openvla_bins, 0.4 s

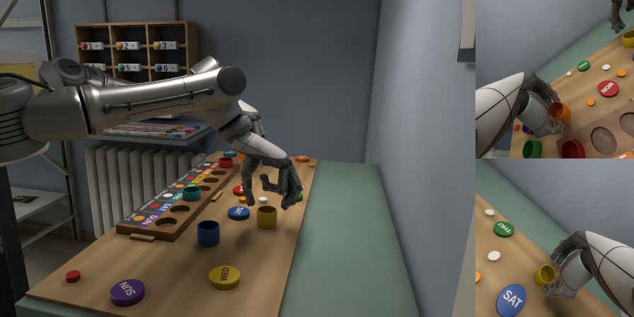R 62 84 713, 0 96 28, 99 4 -14, 52, tips 13 16 134, 25 85 136, 6 84 135, -11 44 72. L 20 -34 1004, 1 96 28, -97 -6 23, 35, tips 14 -25 134, 26 -77 136, 7 -75 135, -11 -45 61. Base. Camera 1208, 0 -96 -28

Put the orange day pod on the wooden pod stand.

128 128 128 128 128 128 128 128 128 128 128 128 128 128 128 128 128 128 128 80 145 113 128 135 130 51 127 127 128 128 128 128 128 128 128 128 127 127 128 128 128
